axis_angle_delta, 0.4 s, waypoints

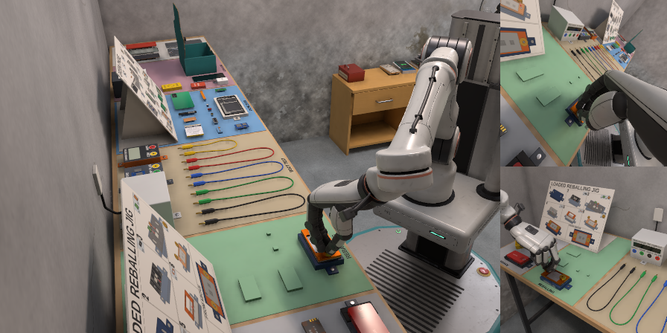R 629 35 55, 1 -1 -100, -18 -98 1, 0, tips 21 60 174, 33 77 175, 8 85 178, -14 61 80, -31 59 72. Base. Camera 1254 452 721, -59 -61 -53, -70 71 -4

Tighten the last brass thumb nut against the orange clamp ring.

position: -0.2 0.0 -0.1; rotation: 0.30 0.86 -0.42 0.6; gripper: 2.5; thumb: 0.1 -1.8 0.3; index: 0.1 1.3 0.3; middle: 0.1 0.5 0.0; ring: 0.0 -0.3 1.4; little: 0.1 -0.3 0.8
base: 0.0 0.0 0.0
